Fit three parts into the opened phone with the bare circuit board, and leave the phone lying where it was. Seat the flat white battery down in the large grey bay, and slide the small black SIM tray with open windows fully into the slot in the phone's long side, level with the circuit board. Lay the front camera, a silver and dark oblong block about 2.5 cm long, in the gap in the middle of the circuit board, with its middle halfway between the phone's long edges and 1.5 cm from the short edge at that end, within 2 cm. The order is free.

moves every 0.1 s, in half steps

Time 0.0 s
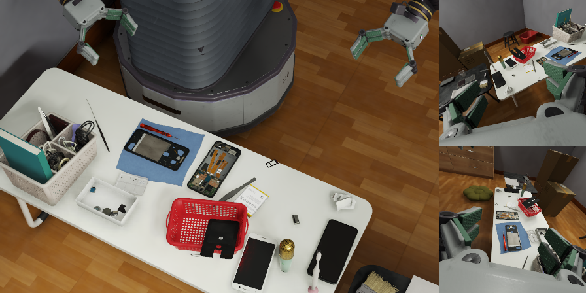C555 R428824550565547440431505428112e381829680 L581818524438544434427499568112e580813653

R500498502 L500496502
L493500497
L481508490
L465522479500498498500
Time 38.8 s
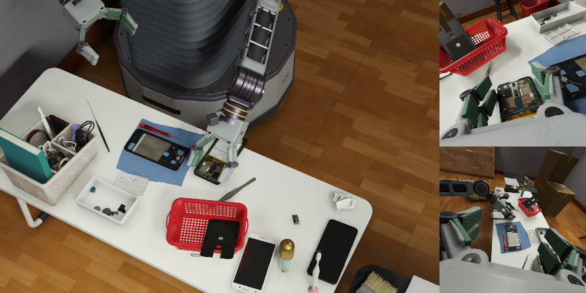C555 R428824550565547440431505428112e381829680 L483883498459563434414498551078e527835635

L481494458
L481496460e486502457
L487498473e492500468
L494500489e495500485
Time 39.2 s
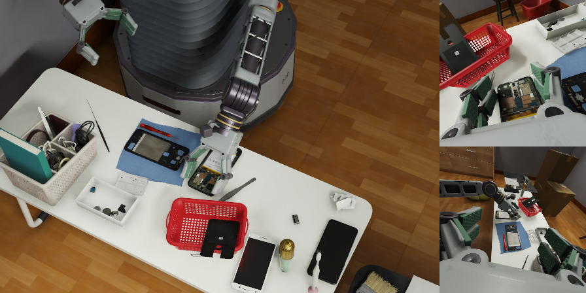C555 R428824550565547440431505428112e381829680 L480883491459563434414498551078e524836627

L498500498e497500493
Le498500498
hold
hold
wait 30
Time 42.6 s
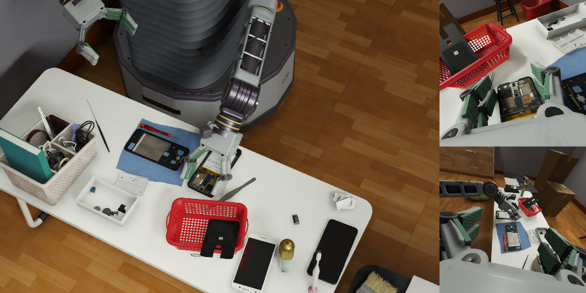C555 R428824550565547440431505428112e381829680 L480883491459563434414498551078e524836626

L500496502500500500510
hold
hold
hold
L500494500
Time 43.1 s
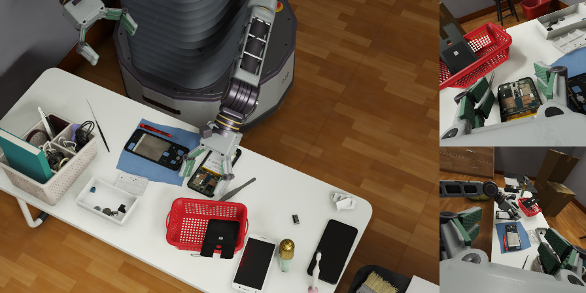C555 R428824550565547440431505428112e381829680 L480883491459563434414498551088e524836626

L500488500498500500500
L506480499498498498500
L517472495498496498500
L537470489498492498487
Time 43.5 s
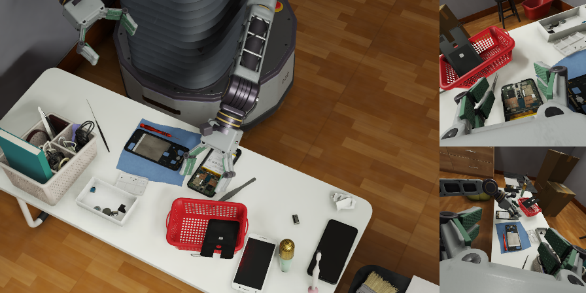C555 R428824550565547440431505428112e381829680 L482880490461563433413499550088e523836627

L561474479496486499500
L579482472496482499475
L590488466498478500500
L596492465498478502485e487500483
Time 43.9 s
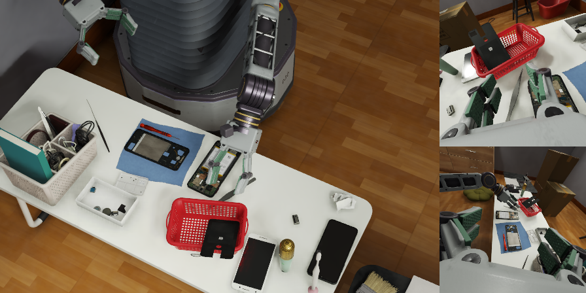C555 R428824550565547440431505428112e381829680 L498876484470562427408500538062e523836626

L596494465498478502500e485500481
L596496467498478500487e484498477
L596494467496478499500
L593494469496478499500e487498471
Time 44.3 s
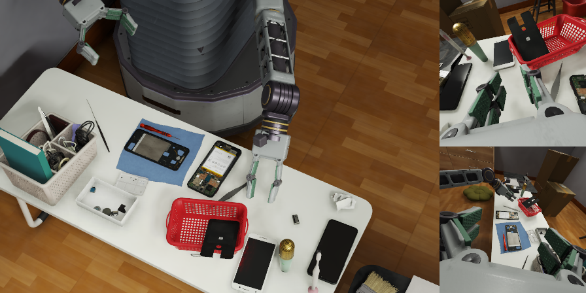C555 R428824550565547440431505428112e381829680 L519875477482560422403500523041e521835621

L589494468498478500500e478496465
L574494473498480500500e482496466
L554494482498486500500e492496476
L532494490498492500500
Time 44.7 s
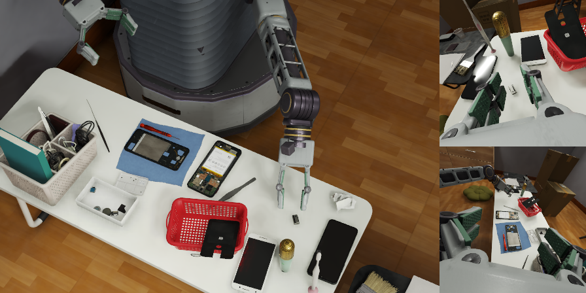C555 R428824550565547440431505428112e381829680 L535875471492559420400500510041e519835615

hold
hold
hold
L500496500
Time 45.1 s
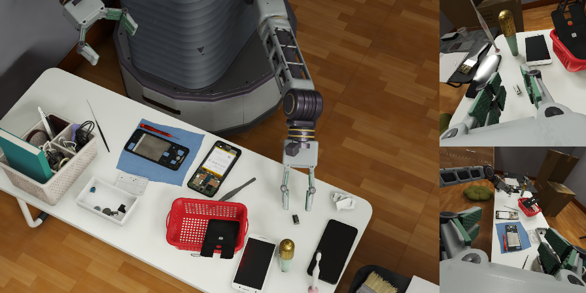C555 R428824550565547440431505428112e381829680 L537875470494559419400500508041e519835615

hold
hold
hold
L500516492500502500488
L499534482
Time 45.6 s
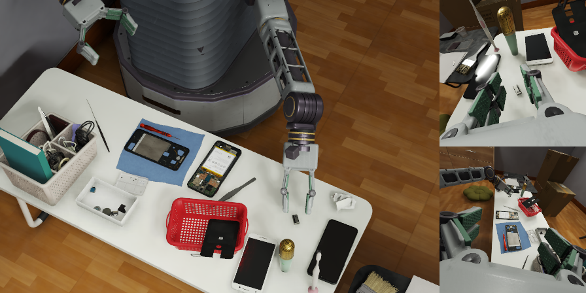C555 R428824550565547440431505428112e381829680 L537878469493559419400500509037e519834613

L499534486
L498522498
L500508502
hold
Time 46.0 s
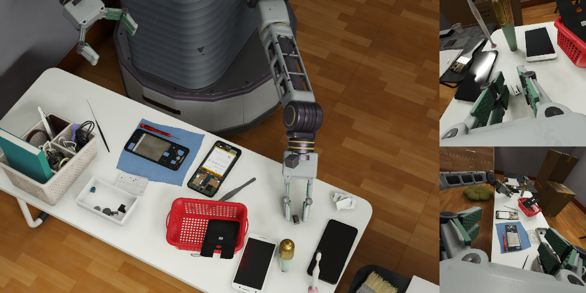C555 R428824550565547440431505428112e381829680 L537883467493559419400500509029e521834611

hold
hold
L500494500500500500496
L500492500500500500481
hold
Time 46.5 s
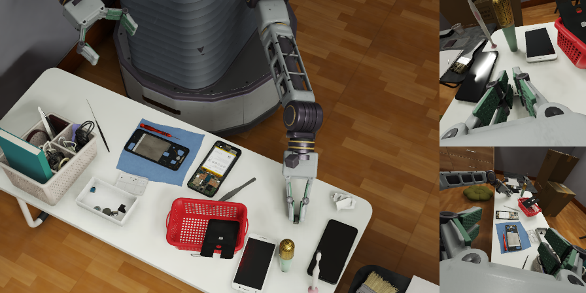C555 R428824550565547440431505428112e381829680 L537882467493559419400500509013e520834611

hold
L500496502
L500494502500500500496
L500490502
L497484504500502500500
